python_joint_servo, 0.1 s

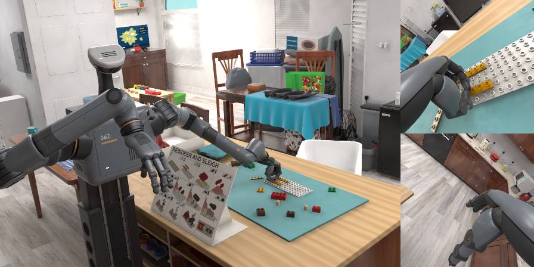R joints 75 67 -39 115 -108 97 -121, 495 -102 408, 0 0 -100, 100 0 0, 96, tips 17 -13 122, 29 106 123, 6 107 125, -18 107 121. L joints -53 55 20 100 23 -61 97, 167 726 28, 0 0 -100, 12 -99 0, 0, tips 17 -39 107, 24 -50 108, 6 -44 72, -13 -41 64. Torso joints 757. Base. Camera 1423 -632 862, -76 57 -30, 62 78 -8
right.servo_j([1.310, 1.165, -0.683, 2.001, -1.881, 1.690, -2.120])
right.gripper.move(0.096)
right.move_thumb(0.017, -0.013, 0.122)
right.move_index(0.029, 0.106, 0.123)
right.move_middle(0.006, 0.107, 0.125)
right.move_ring(-0.018, 0.107, 0.121)
left.servo_j([-0.929, 0.955, 0.347, 1.752, 0.407, -1.056, 1.701])
left.gripper.move(0.000)
left.move_thumb(0.017, -0.039, 0.107)
left.move_index(0.024, -0.050, 0.108)
left.move_middle(0.006, -0.044, 0.072)
left.move_ring(-0.013, -0.041, 0.064)
torso.move(0.757)
base.move(0.000, 0.000, 0.000)

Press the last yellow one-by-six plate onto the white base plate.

right.servo_j([1.319, 1.153, -0.690, 1.993, -1.887, 1.695, -2.117])
left.servo_j([-0.893, 0.950, 0.309, 1.710, 0.394, -1.038, 1.704])
left.move_thumb(0.018, -0.042, 0.106)
left.move_index(0.024, -0.047, 0.107)
left.move_middle(0.006, -0.044, 0.070)
left.move_ring(-0.013, -0.041, 0.062)
